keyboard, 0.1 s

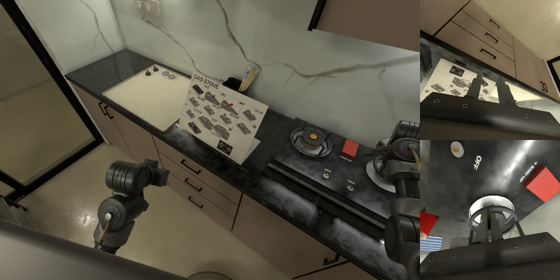R 650 604 383, 34 94 6, -14 -1 99, 6. L -172 583 347, 13 83 54, -97 0 24, 32. Base. Camera 772, 0 76 65, 100 0 0

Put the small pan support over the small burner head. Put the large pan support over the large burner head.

R> d1 f7 x6
